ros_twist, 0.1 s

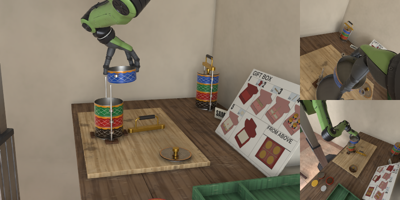R 305 -391 1072, 11 0 -99, 56 -83 6, 96, tips 13 -15 121, 21 105 125, 2 103 128, -14 101 123. Base. Camera -946 -544 1322, 96 3 -28, 4 -100 2

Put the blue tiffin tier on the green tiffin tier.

twist: {linear: {x: -0.018, y: 0.103, z: 0.017}, angular: {x: 0.06, y: 0.10, z: 0.68}}
gripper: {position: 0.089}
thumb: {thumb_x: 0.000, thumb_y: 0.000, thumb_z: 0.000}
index: {index_x: 0.000, index_y: 0.000, index_z: 0.000}
middle: {middle_x: 0.000, middle_y: 0.000, middle_z: 0.000}
ring: {ring_x: 0.000, ring_y: 0.000, ring_z: 0.000}
cmd_vel: {linear: {x: 0.000, y: 0.000}, angular: {z: 0.00}}
